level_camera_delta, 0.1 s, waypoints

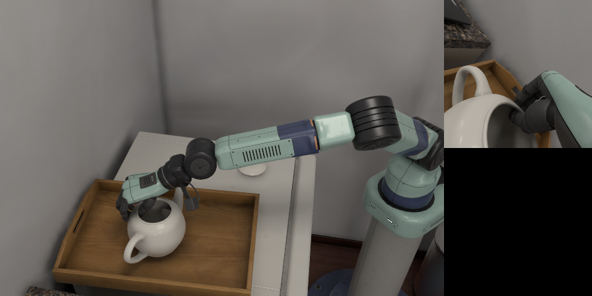R -216 871 767, -34 94 6, -92 -32 -24, 0, tips 16 40 124, 19 56 125, 4 51 125, -11 43 120, -28 50 109. Camera 975, 0 65 76, 100 0 0

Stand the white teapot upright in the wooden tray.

R500500500499500499503t500497500i500504500m500504500r500504500l500504500
